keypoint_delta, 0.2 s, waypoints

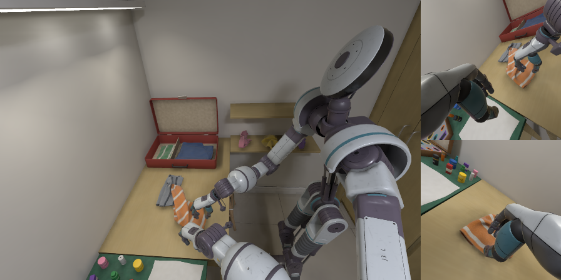R -103 991 691, -6 100 1, -99 -6 9, 34, tips 21 31 153, 30 85 154, 6 85 154. L -116 850 456, -7 100 6, 76 9 -64, 38, tips 22 -29 153, 30 -87 155, 6 -87 154. Base. Camera 1056, -3 56 83, 100 6 0

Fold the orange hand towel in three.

R502511500505501500496500500t500499500i500500500m500500500 L500500500t500500500m500500500 B500500500
